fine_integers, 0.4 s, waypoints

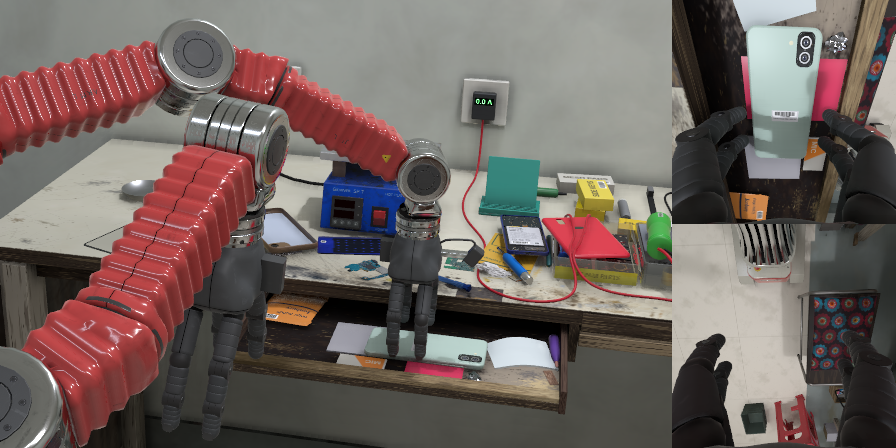R 477 89 208, -9 0 -100, 0 100 0, 126, tips 18 -74 147, 18 74 147, -18 74 147, -18 -74 147. L 607 571 33, 0 0 -100, 0 -100 0, 85, tips 18 51 147, 18 -50 147, -18 -51 147, -18 50 147. Camera 746 -741 712, -17 91 -37, 98 20 3
47729,8885,20845,-3,-30465,-2,12610,1842,-7383,14668,1842,7364,14674,-1842,7364,14674,-1842,-7364,14674,60699,57101,3250,-31403,56,-38,8504,1842,5060,14682,1842,-5044,14720,-1842,-5084,14711,-1842,5043,14723

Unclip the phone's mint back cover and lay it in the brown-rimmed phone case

47691,8861,20741,-4,-30465,-1,12610,1842,-7381,14668,1842,7362,14675,-1842,7362,14675,-1842,-7362,14675,60701,57095,2650,-31414,127,-33,8674,1842,5136,14678,1842,-5141,14713,-1842,-5199,14702,-1842,5159,14715
